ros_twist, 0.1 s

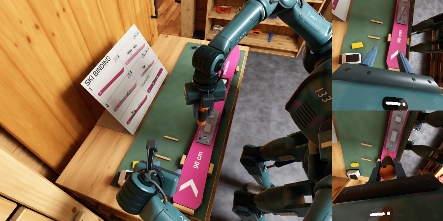R 414 116 213, 0 -1 -100, -90 -44 0, 33. L 462 316 168, -2 -62 -79, -100 4 0, 56. Base. Camera 338 536 745, 28 -57 -77, -93 -36 -7

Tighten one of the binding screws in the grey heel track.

right_twist: {linear: {x: -0.003, y: -0.003, z: -0.001}, angular: {x: -0.02, y: 0.01, z: -1.79}}
right_gripper: {position: 0.000}
left_twist: {linear: {x: 0.000, y: 0.000, z: 0.000}, angular: {x: 0.00, y: 0.00, z: 0.00}}
left_gripper: {position: 0.056}
cmd_vel: {linear: {x: 0.000, y: 0.000}, angular: {z: 0.00}}
